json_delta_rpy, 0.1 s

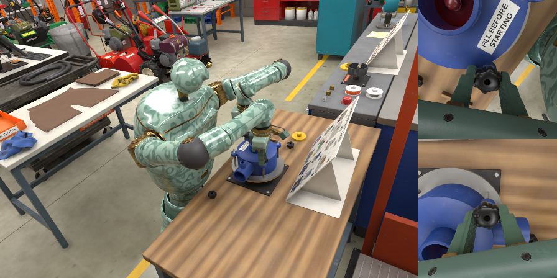R 467 -8 1005, 0 0 -100, 25 -97 0, 32. L 335 117 1001, 0 0 -100, -96 -27 0, 32. Base. Camera 864 -778 1717, -53 63 -57, 82 56 -13

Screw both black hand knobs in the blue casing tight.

{"right": {"position": {"x": 0.0, "y": 0.4, "z": -0.2}, "rotation": {"roll": -0.1, "pitch": 0.0, "yaw": -12.7}, "grip": 0.20}, "left": {"rotation": {"roll": -0.1, "pitch": -0.1, "yaw": -12.6}, "grip": 0.00}}
